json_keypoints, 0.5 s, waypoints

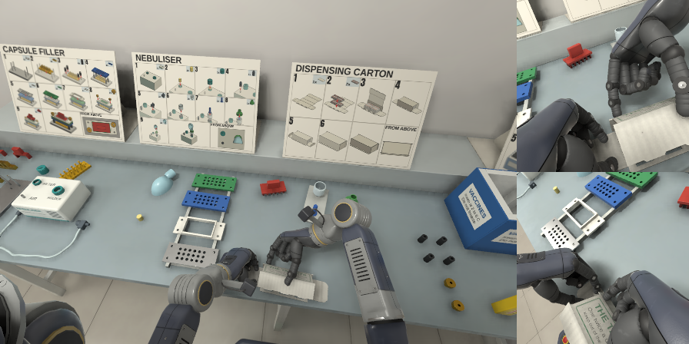R 338 -13 864, -73 35 -59, 66 56 -49, 51, tips 16 1 125, 15 91 126, 6 43 74, -10 40 66, -21 39 59. L 333 50 816, -2 -41 -91, -100 6 -1, 11, tips 16 -28 124, 15 -65 125, 6 -44 74, -10 -40 66, -21 -39 60. Base. Camera 106 10 1512, 65 8 -76, 13 -99 0
{"right": {"points": [425.7, -54.7, 934.4, 314.5, -32.9, 881.2, 361.6, 7.1, 846.3], "thumb": [16.0, 1.2, 124.6], "index": [14.6, 91.0, 125.7], "middle": [6.2, 43.5, 73.9], "ring": [-10.3, 39.9, 65.9], "little": [-21.4, 38.9, 59.2]}, "left": {"points": [334.9, 99.3, 925.8, 316.9, 51.1, 816.3, 348.1, 49.2, 816.5], "thumb": [15.8, -28.2, 124.0], "index": [15.3, -64.9, 125.3], "middle": [6.1, -44.0, 74.3], "ring": [-10.3, -40.2, 66.2], "little": [-21.4, -39.0, 59.7]}, "base": [0.0, 0.0, 0.000]}

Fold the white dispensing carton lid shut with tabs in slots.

{"right": {"points": [393.0, -56.8, 946.9, 305.5, -31.9, 861.6, 359.4, 5.3, 844.1], "thumb": [10.0, 4.9, 124.0], "index": [15.6, 92.0, 124.7], "middle": [6.2, 43.5, 73.8], "ring": [-10.7, 39.5, 66.4], "little": [-21.0, 39.0, 59.1]}, "left": {"points": [333.3, 96.3, 914.2, 313.5, 48.7, 804.5, 347.3, 46.5, 804.6], "thumb": [9.6, -26.7, 123.8], "index": [14.3, -66.9, 126.3], "middle": [6.0, -44.0, 74.4], "ring": [-10.4, -40.2, 66.3], "little": [-20.9, -39.0, 59.0]}, "base": [0.0, -0.1, 0.000]}
